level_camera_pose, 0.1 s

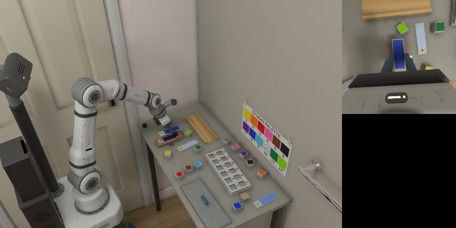R -85 1145 1304, 31 94 15, 42 0 -91, 32. Base. Camera 2022, -4 63 78, 100 7 0
R479786576531594515542500409032 B500500500

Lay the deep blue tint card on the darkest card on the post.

R478787576531594515542500409031
